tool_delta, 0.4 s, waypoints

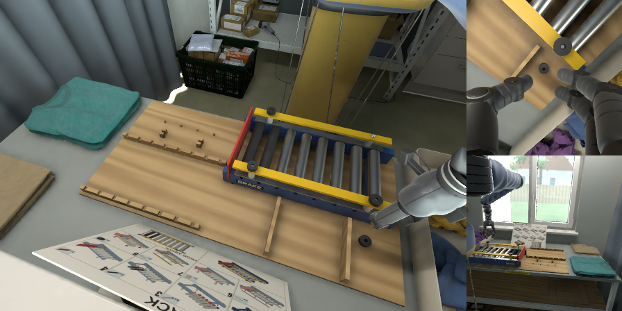R 341 491 191, 0 100 6, 94 -2 33, 33, tips 0 -29 177, 15 28 178, -15 27 178. Base. Camera 653, 0 81 59, 100 0 0

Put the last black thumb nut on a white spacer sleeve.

R475502595501498497501t500500500i500500500m500500500 B500500500
